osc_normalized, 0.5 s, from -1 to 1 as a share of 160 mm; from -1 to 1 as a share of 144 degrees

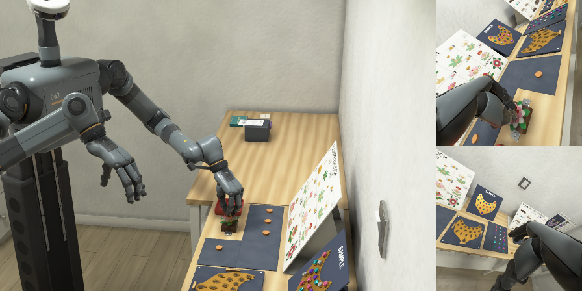R 539 -239 357, 0 0 -100, 100 0 0, 96, tips 17 -13 122, 29 106 123, 6 107 125, -18 107 121. L 546 242 66, -1 1 -100, -97 24 2, 2, tips 18 -36 124, 24 -54 124, 6 -56 125, -13 -41 60. Base. Camera 1413 -1120 967, -51 77 -38, 84 55 -2

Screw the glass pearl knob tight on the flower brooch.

[0.000, 0.000, 0.000, 0.000, 0.000, 0.000, -1.00, 0.000, 0.000, 0.000, 0.000, 0.000, 0.000, 0.000, 0.000, 0.000, 0.000, 0.000, 0.000, -0.002, 0.019, -0.010, -0.002, -0.001, -0.403, 0.99, 0.000, 0.000, 0.000, 0.000, 0.000, 0.000, 0.000, 0.000, 0.000, 0.000, 0.000, 0.000, 0.000, 0.000, 0.000]
